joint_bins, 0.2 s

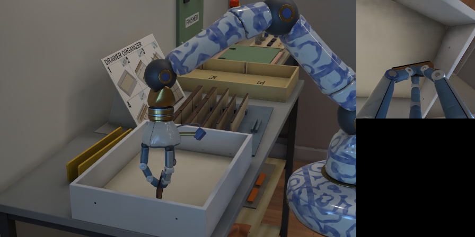R joints 0 36 29 85 -7 60 -38, 538 218 90, -3 19 -98, 43 89 16, 0, tips 0 -5 145, 4 3 146, -9 5 145. Torso joints 485. Camera 368 1355 696, 11 -93 -36, -99 -12 0

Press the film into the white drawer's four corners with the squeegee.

117 136 107 108 132 124 185 83 128 128 128 128 128 128 128 128 128 128
